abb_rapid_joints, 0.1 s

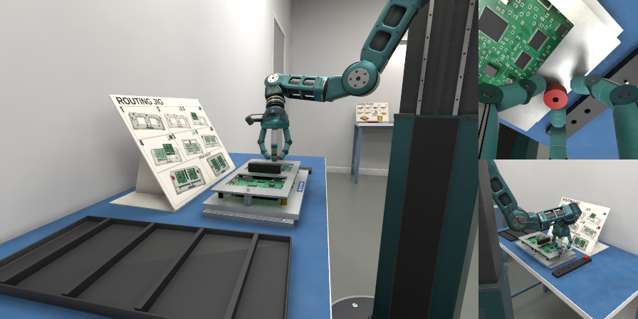R joints 69 18 80 39 -112 76, 273 -327 73, 0 0 -100, -70 -72 0, 31, tips 0 -24 152, 21 12 153, -21 12 153. Torso joints 833. Base. Camera 839 263 232, -57 -80 -21, -81 58 -2
MoveAbsJ [68.9,17.7,80.1,39.0,-111.6,75.6], vmax, fine, tool0;
g_MoveTo 31.5;
Set_thumb [0.0,-24.3,152.2];
Set_index [20.9,12.1,152.7];
Set_middle [-20.5,11.8,152.6];
Set_torso [833.0];
Set_base [0.0,0.0,0.0];

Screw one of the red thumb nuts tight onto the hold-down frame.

MoveAbsJ [68.8,18.0,79.6,38.8,-111.5,75.5], vmax, fine, tool0;
g_MoveTo 31.1;
Set_thumb [0.0,-24.4,152.2];
Set_index [21.1,11.7,152.7];
Set_middle [-20.7,11.5,152.7];
Set_base [-0.2,0.0,0.0];
